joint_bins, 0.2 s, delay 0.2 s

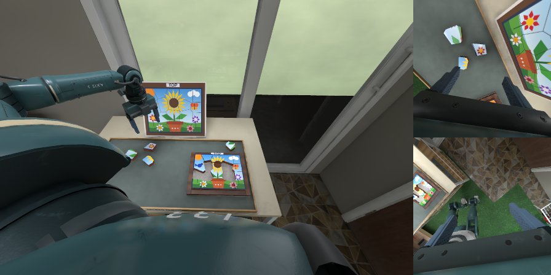R joints -9 132 34 100 -45 100 -150, 361 -316 1281, 0 0 -100, 0 -100 0, 110. L joints 58 88 -68 96 -92 81 87, 374 514 948, -1 0 -100, 98 -20 -1, 90. Torso joints 440. Base. Head 32 46. Camera 97 42 1369, 59 37 -72, 53 -85 0

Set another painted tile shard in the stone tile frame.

128 127 128 128 128 128 128 255 113 119 120 109 130 105 150 120 128 128 128 128 128 128
